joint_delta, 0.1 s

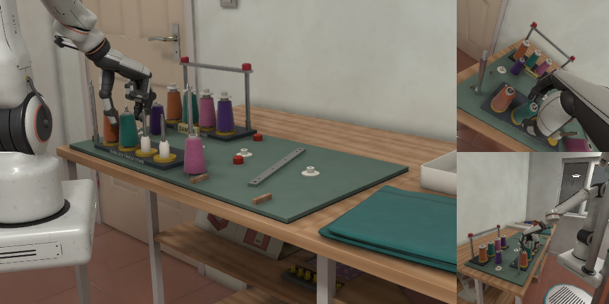R joints -72 -9 132 -54 38 61, 267 428 115, 1 1 -100, 83 56 1, 56, tips 21 27 176, 34 104 178, 9 104 178, -14 57 84, -31 57 75. Torso joints 424. Base. Camera 281 -1173 466, 15 95 -28, 99 -17 -3

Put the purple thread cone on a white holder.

R500500500500500500502t500500500i500502500m500502500r499501504l502497505 B500500500
